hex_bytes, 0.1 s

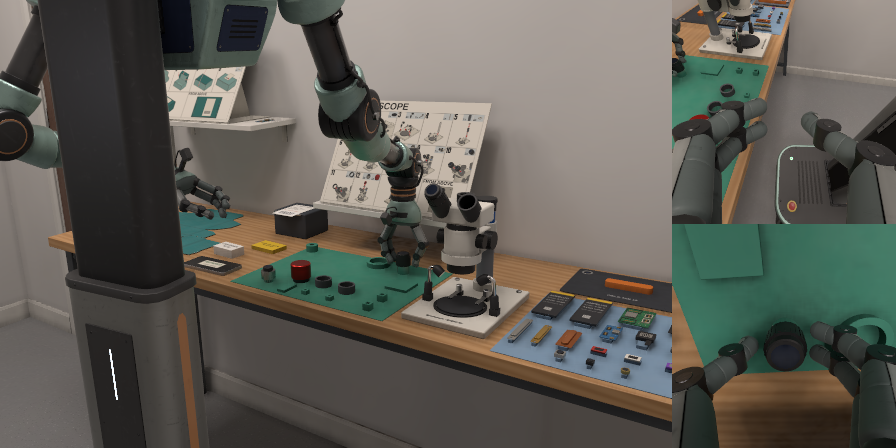R 147 495 1441, 0 100 0, -80 0 60, 45, tips 0 -32 146, 12 31 146, -12 31 147. L -267 327 1301, 77 47 -43, -49 0 -87, 30, tips 0 24 145, 12 -23 146, -12 -23 146. Base. Camera 532, -1 27 96, 100 3 0

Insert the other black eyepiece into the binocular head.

800800800800800800B6380080D8008007F3800800800800800800800800800800C26800800800800800800800800800800800800
